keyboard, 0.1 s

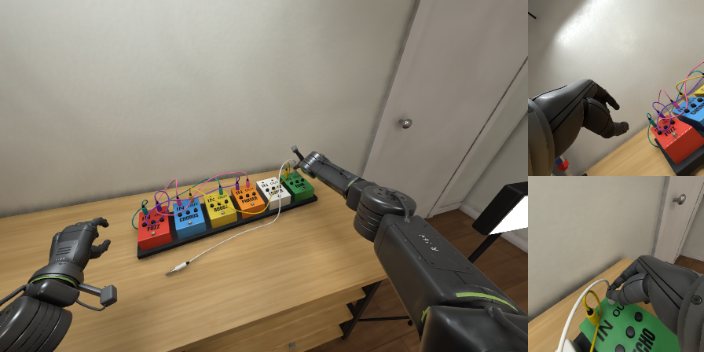R 138 469 739, -49 70 52, 72 -1 69, 0, tips 14 33 105, 14 46 106, 5 37 56, -9 35 49, -18 34 45. L -349 365 302, -18 64 74, 15 77 -62, 15, tips 13 -20 104, 13 -59 105, 6 -37 62, -9 -34 55, -18 -33 50. Base. Head -20 35. Camera 576, 0 57 82, 100 0 0

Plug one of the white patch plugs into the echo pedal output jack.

R> thumb 1 1 -1 index 1 -1 -1 L> x1
